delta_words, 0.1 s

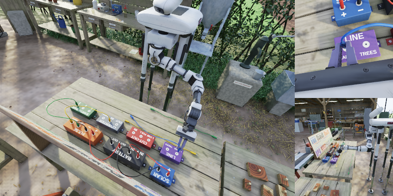R 264 752 350, -29 75 -60, -90 0 43, 12. Base. Camera 854, 7 71 71, 100 -9 0

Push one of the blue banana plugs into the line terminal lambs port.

R right 2 down 14 away 1 tipaway 0 close 11 B500500500
